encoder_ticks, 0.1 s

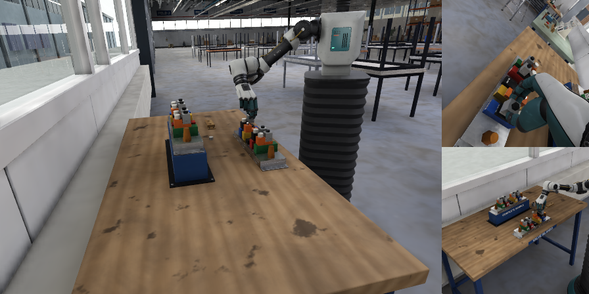R joints 8 50 107 66 -73 -20, 458 -375 1002, 1 2 -100, 83 56 2, 21, tips 15 30 124, 23 66 125, 6 65 125, -10 43 56, -22 42 51. Torso joints 448. Base. Camera 1619 -142 1327, -88 -29 -37, -29 96 -4
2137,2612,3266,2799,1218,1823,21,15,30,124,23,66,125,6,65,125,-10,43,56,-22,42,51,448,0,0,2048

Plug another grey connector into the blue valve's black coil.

2134,2607,3260,2798,1222,1814,6,19,64,109,21,49,119,5,47,117,-10,43,56,-21,41,51,448,0,0,2048
